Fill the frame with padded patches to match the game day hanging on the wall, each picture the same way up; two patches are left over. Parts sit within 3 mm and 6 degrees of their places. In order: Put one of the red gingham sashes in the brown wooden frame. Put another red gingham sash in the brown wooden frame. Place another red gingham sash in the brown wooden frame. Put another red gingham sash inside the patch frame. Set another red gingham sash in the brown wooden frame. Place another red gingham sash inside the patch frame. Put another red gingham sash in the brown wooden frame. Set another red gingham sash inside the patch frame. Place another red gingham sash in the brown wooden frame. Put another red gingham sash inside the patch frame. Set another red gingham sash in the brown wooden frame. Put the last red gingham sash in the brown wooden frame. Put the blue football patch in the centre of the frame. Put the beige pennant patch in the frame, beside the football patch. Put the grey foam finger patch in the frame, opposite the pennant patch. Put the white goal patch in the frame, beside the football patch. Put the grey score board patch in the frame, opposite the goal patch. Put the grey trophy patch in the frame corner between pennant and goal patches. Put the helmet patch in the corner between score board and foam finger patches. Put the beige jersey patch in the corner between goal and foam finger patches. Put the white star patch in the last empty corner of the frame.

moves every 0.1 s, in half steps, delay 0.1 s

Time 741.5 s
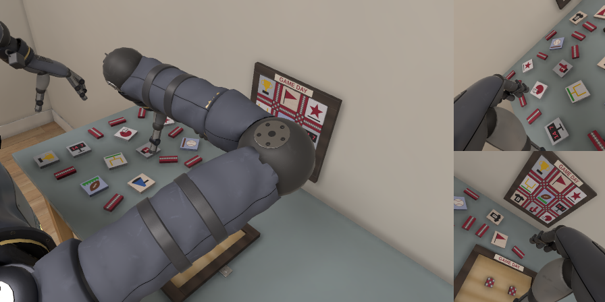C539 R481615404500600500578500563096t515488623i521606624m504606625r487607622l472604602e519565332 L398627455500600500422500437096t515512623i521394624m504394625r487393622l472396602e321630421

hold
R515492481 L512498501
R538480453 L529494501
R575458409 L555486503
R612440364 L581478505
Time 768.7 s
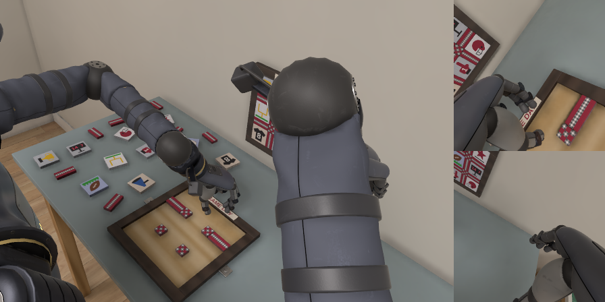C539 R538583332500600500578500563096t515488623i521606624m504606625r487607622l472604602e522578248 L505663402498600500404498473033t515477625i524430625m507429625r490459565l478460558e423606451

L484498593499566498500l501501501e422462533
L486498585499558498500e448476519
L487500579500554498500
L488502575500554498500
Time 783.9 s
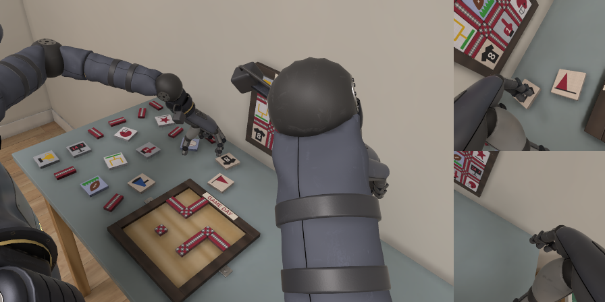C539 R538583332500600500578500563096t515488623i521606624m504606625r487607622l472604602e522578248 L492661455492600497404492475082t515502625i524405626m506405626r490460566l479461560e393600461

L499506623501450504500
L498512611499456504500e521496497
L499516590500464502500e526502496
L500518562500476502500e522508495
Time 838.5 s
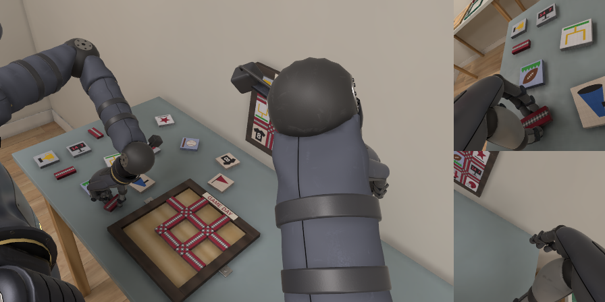C539 R538583332500600500578500563096t515488623i521606624m504606625r487607622l472604602e522578248 L437674412500600500592500461021t515473625i524437626m506436626r490460565l478461559e416596455

L500498500t501491498r500500497l501499498
L502480499500498500500i499504499
L507462497500492500500m500503499r500500497l501500497
L524456487498468501500i499505498r500500497l500500498
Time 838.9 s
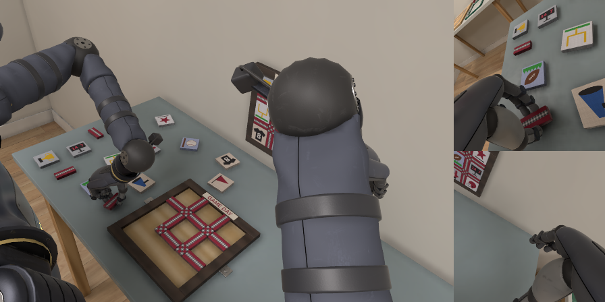C539 R538583332500600500578500563096t515488623i521606624m504606625r487607622l472604602e522578248 L437671412500600500593500462020t515471625i524437626m506435626r490460563l479460557e416595455

Re500502500 L542462477495442503500e509486496
L556476470491426502500r500499498l500499498e509498496
L564490466490416500500e506512499
L566500464490412498500e500520500
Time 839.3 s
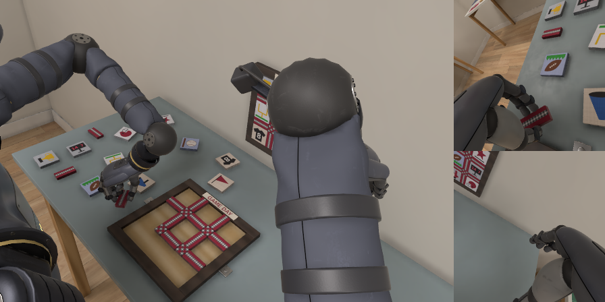C539 R538583332500600500578500563096t515488623i521606624m504606625r487607622l472604602e522578248 L447664406499600495600501505020t515471625i524437626m506435625r491460560l479460555e417592455

L564506466492414498500r499499499l500500499e495518503
L555510468493424496500e491516504
L547512474493434494500
L533516481495452495500
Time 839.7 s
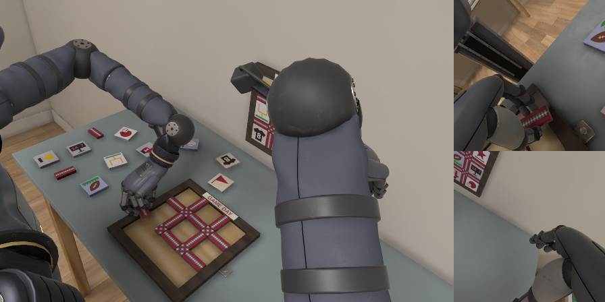C539 R538583332500600500578500563096t515488623i521606624m504606625r487607622l472604602e522579249 L460665399505599491580501560020t515471625i524437626m506435625r490459559l478460554e417596455

L519518488497470497500
L508512494499486498500
hold
L500500500
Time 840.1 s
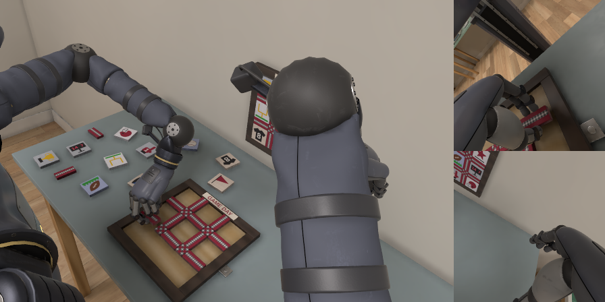C539 R538583332500600500578500563096t515488623i521606624m504606625r487607622l472604602e522578248 L464668396509599491567501575020t515471625i524437626m506435625r490459559l478460554e415599455

hold
L500502500
L500510502
L500516502499498498500
L499512504
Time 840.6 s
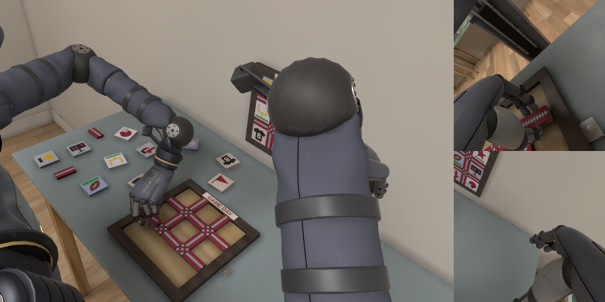C539 R538583332500600500578500563096t515488623i521606624m504606625r487607622l472604602e522578248 L464669397509599490567501575020t515471625i524437626m506435625r490459559l478460554e415600455

L497504503500500500500
L498504500507502506500
L501508496512500511500
L503508497511500513500
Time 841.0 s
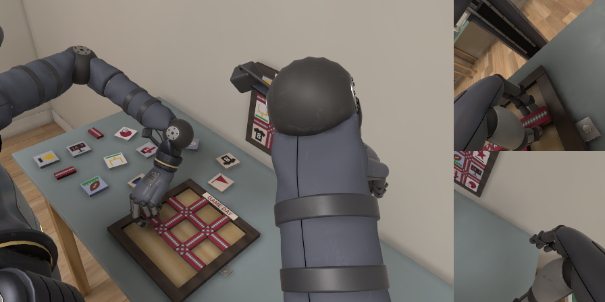C539 R538583332500600500578500563096t515488623i521606624m504606625r487607622l472604602e522578248 L464671397507599493567500575020t514471625i524437625m506435625r490459559l478460554e415600455

L504506499510500511500
L502502499507500506500
hold
hold
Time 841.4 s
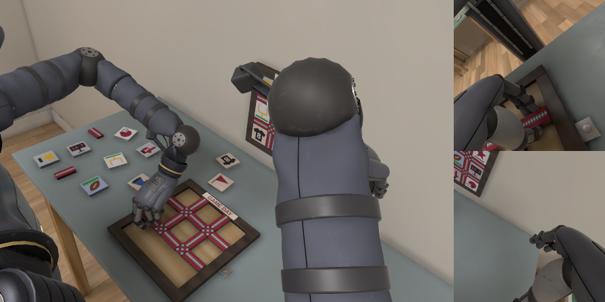C539 R538583332500600500578500563096t515488623i521606624m504606625r487607622l472604602e522578248 L464672397501600499566500575020t514471625i524437625m506435625r490459559l478460554e420600453

Lt501494498i500503499
L500500502498500500500t500498500i500501500m500501500
Lt500501500i500499500m500499500
L498500500500500502500t500502500i500498500m500498500
L499494498t500503500i500497500m500496500
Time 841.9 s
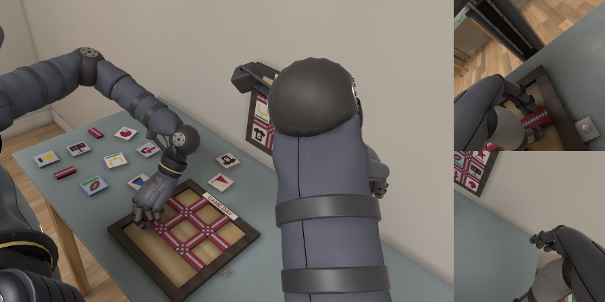C539 R538583332500600500578500563096t515488623i521606624m504606625r487607622l472604602e522578248 L464672397501600498566500575022t514473625i524436626m506435626r490459559l478460554e420600453

L500488500t500504500i500496500m500495500e502488499
L500476500t501510500i500490500m500490500r500500502l500500502e498482501
L500468500t501508500i500491500m500493500r500502503l500500503e500476502
L498466500r500502504e497480503
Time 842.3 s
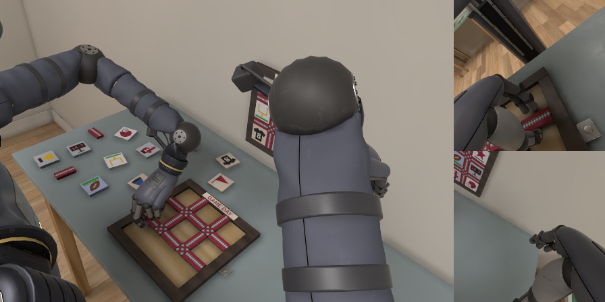C539 R538583332500600500578500563096t515488623i521606624m504606625r487607622l472604602e521577248 L464669397500600499566501575032t514477625i524431626m506429626r490459560l478460554e420598453

L500468500t500501500
L500480500r500500502l500500502
Lr500500502
hold
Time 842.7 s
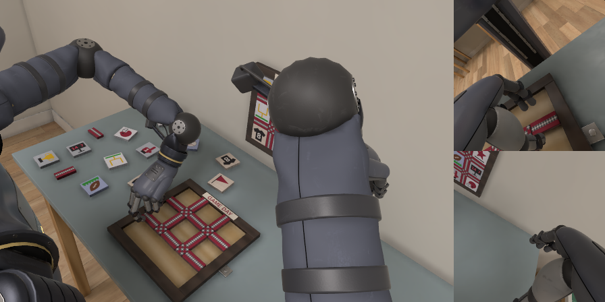C539 R538583332500600500578500563096t515488623i521606624m504606625r487607622l472604602e522579249 L464663397500600499566501575043t515482625i524425626m506425626r490461564l478460557e420595453

Lr500499502
Ll501501501 B500500501
B500500511
B500500528
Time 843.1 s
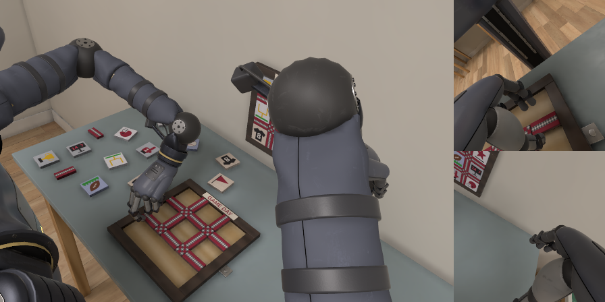C539 R538583332500600500578500563096t515488623i521606624m504606625r487607622l472604602e522579249 L464663397500600499566501575043t515482625i524425626m506425626r490460566l478460559e420595453

R499500504 B500500546
B500500556
R497498505 L497500503 B500500555
B500500544
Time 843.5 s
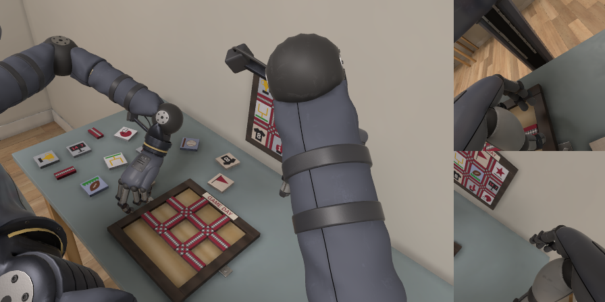C539 R536583351500600500568500573096t515488623i521606624m504606625r487607622l472604602e530579263 L453663404500600499555501583043t515482625i524425626m506425626r490460566l479461559e405595454

B500500527
hold
R503502495 L503500497
L502500499
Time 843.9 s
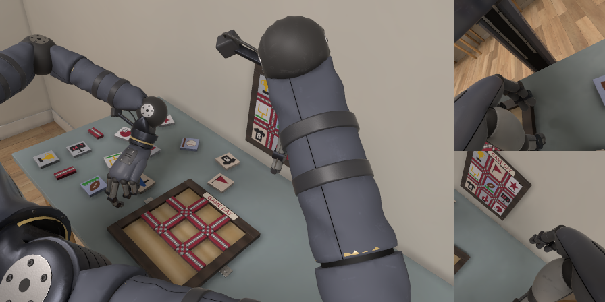C539 R534583360500600500563500577096t515488623i521606624m504606625r487607622l472604602e535578275 L447663408501600499549501587043t515482625i524425626m506425626r490460566l479461559e392595454

hold
hold
L481496510500488500500
L462494522500474500500
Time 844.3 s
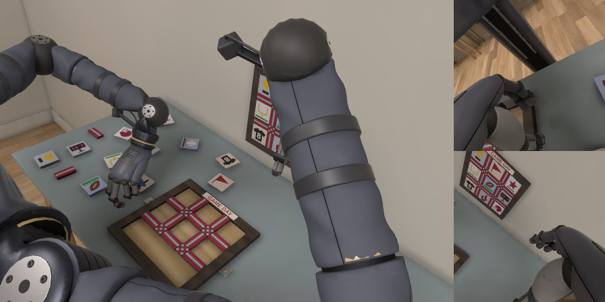C539 R534583359500600500564500577096t515488623i521606624m504606625r487607622l472604602e535579274 L448663407500600499549501587043t515482625i524425626m506425626r490460566l479461559e393595454

L435496538500456500500
L412498551500442500500e350494508
L393500561500428500500e319492490
L384500565500422500500e303494465
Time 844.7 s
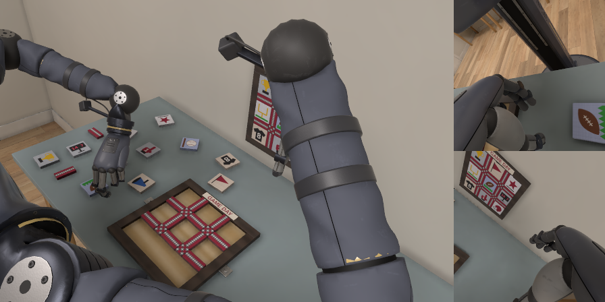C539 R534584359500600500564500577096t515488623i521606624m504606625r487607622l472604602e535579274 L433662417501600499515501599043t515482625i524425626m506425626r490460566l479461559e371594456

L379500568501418502500
L381502566501420502500
L393508559500428502500
L412512551500440502500
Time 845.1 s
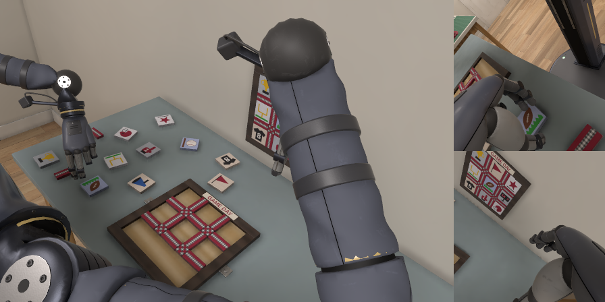C539 R534583359500600500564500577096t515488623i521606624m504606625r487607622l472604602e535579274 L408663431501600500457500590043t515482625i524425626m506425626r490460566l479461559e330594445

L440516537500458502500
L464516522500476502500
L484510508501490502500
L495504503502496500500
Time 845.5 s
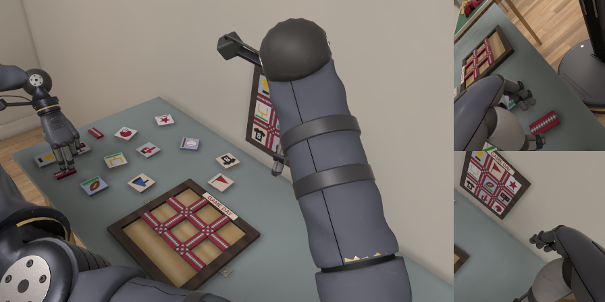C539 R534583359500600500564500577096t515488623i521606624m504606625r487607622l472604602e535579274 L396666438500600499434500575043t515482625i524425626m506425626r490460566l479461559e313596432

hold
hold
L502518499t500494500i500505500m500505500
L504534499t500493500i500506500
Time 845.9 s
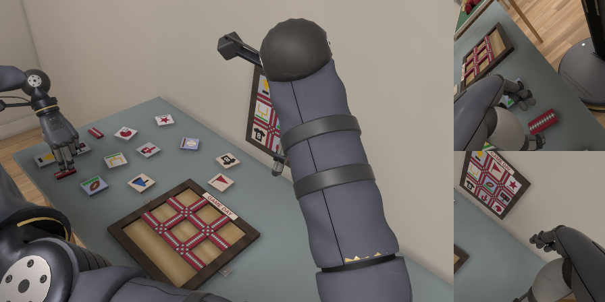C539 R534583359500600500564500577096t515488623i521606624m504606625r487607622l472604602e535579274 L396666438500600500434500575042t515482625i524425626m506425626r490460566l479461559e312597431

L502536499t500493500i500506500m500506500
L500526500500500500500t500493500i500506500m500506500
L500516500t500494500i500506500m500506500
L500506500t500494500i500506500m500506500
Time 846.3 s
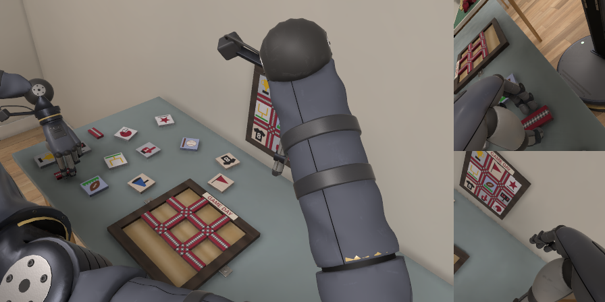C539 R534583359500600500564500577096t515488623i521606624m504606625r487607622l472604602e535579274 L396673438500600500434500575026t515473625i524433626m506432626r490460566l479461559e314597433

Lt500494500i500506500m500506500
Lt500496498i499502499m500502499
Lt501492497i499503498m500503498r500500498l500500499
Lm500502498r500500497l500500497
L500498500i500503499
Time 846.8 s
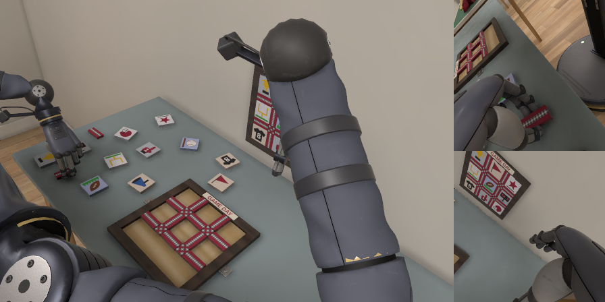C539 R534583359500600500564500577096t515488623i521606624m504606625r487607622l472604602e535579274 L396674438500600500434500575021t515471625i524435625m506435626r490460566l479461559e314597433

L500482498r500500497
L505462495t500494499m500503499r500500497l501499498
L525448481
L548444462500498498500
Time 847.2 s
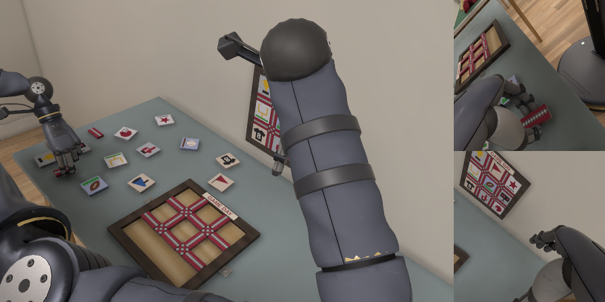C539 R534583359500600500564500577096t515488623i521606624m504606625r487607622l472604602e535579274 L397670437500600500434500575020t515470624i524435625m506435625r490460562l479460556e314597432

L574460441503498497500r500499498l500499498
Re500500502 L591480427503496497500e552490547
L599494419503496497500e574486561
L599498419503496495500e590486563
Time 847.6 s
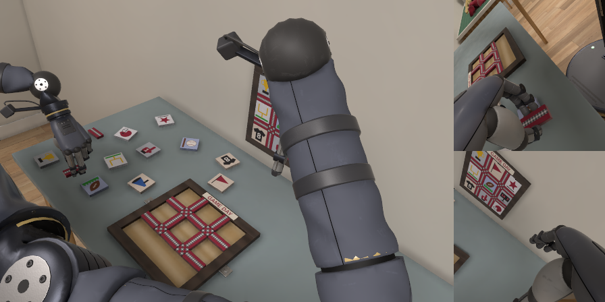C539 R534583359500600500564500577096t515488623i521606624m504606625r487607622l472604602e535579274 L408662428501600502433500574021t515471625i524435625m507435625r490459560l479459554e320596438

L600500417503498495500
L599498419503498495500
L599500419503496495500
L600502417503496495500e649492538
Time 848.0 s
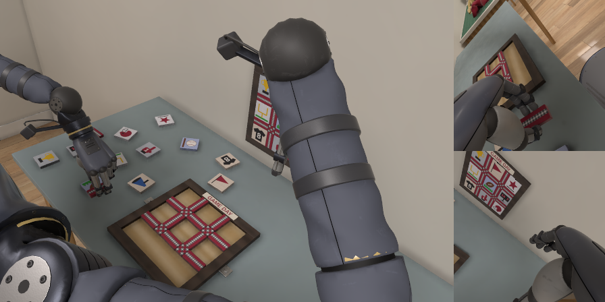C539 R534583359500600500564500577096t515488623i521606624m504606625r487607622l472604602e535579274 L432661409504600505431499572021t515471625i524435625m507435625r490459559l479459553e343593451

L600506417504496493500e655502522
L599508421504496493500e652510507
L588516431503498495500e634526497
L571524443503498497500
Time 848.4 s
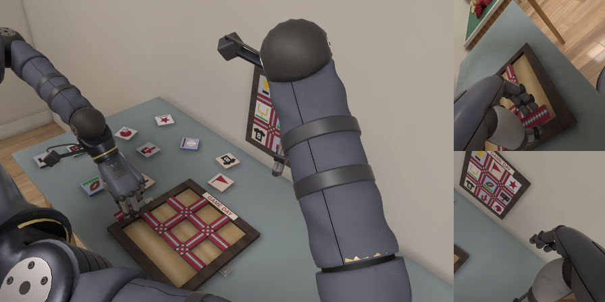C539 R534583359500600500564500577096t515488623i521606624m504606625r487607622l472604602e535579274 L453662391507599508429500570021t515471625i524435625m507435625r490459559l479459553e376593456

L546528464
L525526481501498496500
L512518495
hold
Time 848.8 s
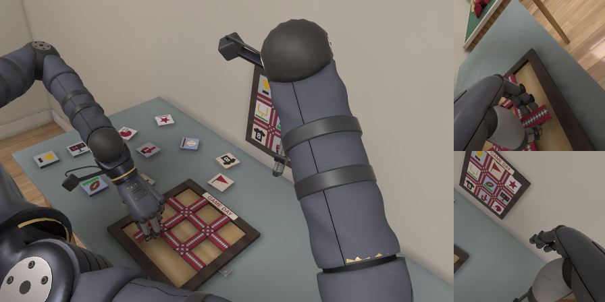C539 R534584359500600500564500577096t515488623i521606624m504606625r487607622l472604602e535579274 L464667383509599509428500570021t515471625i524435625m507435625r490459559l479459553e392600454

hold
hold
L498508500t502493499r500499499
L496516501
L496514499
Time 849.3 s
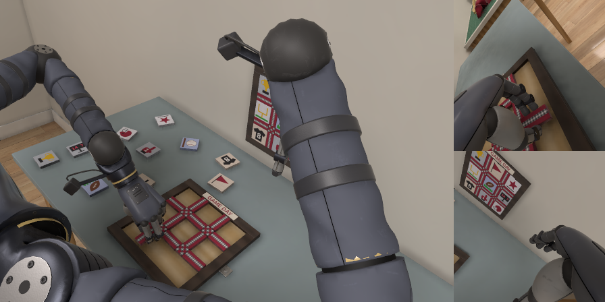C539 R534583359500600500564500577096t515488623i521606624m504606625r487607622l472604602e535579274 L464668382510599509428501570021t515471625i524435625m507435625r490459559l479459553e392601454

L497506497
L498504500495500505500
L501508502487500511500
L503508503487500513500
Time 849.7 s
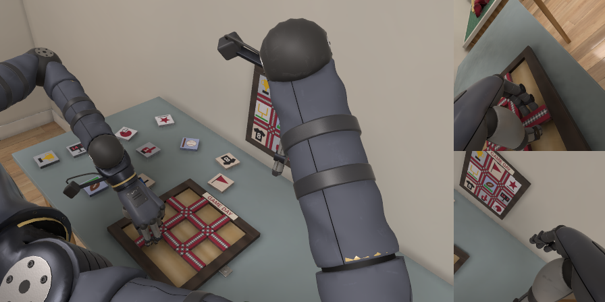C539 R534583359500600500564500577096t515488623i521606624m504606625r487607622l472604602e535579274 L464671382508599508428501569020t515470625i524435625m506435625r490458559l479459553e392602454

L501506502489500510500
hold
hold
L500500500
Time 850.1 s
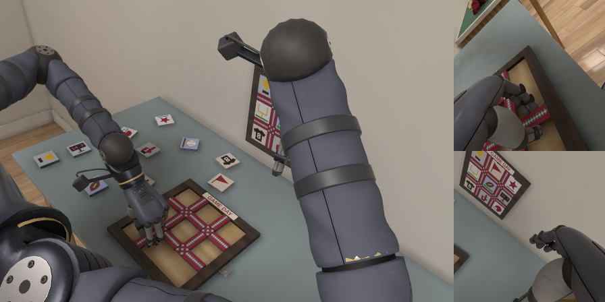C539 R534584359500600500564500577096t515488623i521606624m504606625r487607622l472604602e535579274 L464672383501600500428501569020t515470625i524435625m506435625r490458559l479459553e393601454

hold
Lt501495499
Lt500498500i500501500m500501500
Lt500501500i500499500m500499500
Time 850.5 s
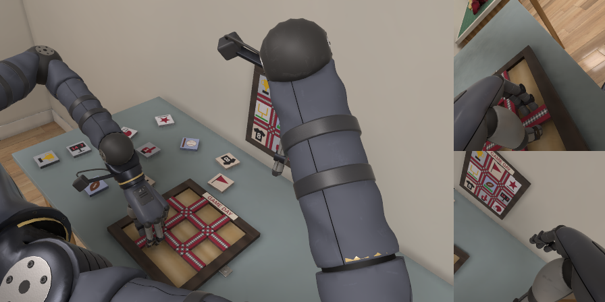C539 R534583359500600500564500577096t515488623i521606624m504606625r487607622l472604602e535579274 L464672383501600500428501569020t515470625i524435625m507435625r490458559l479459553e393601454

Lt500502500i500498500m500498500
L500498500t500503500i500496500m500496500
L500494500t500504500i500495500m500495500
L500486500t500510499i500490500m500490500r500501503l500500502
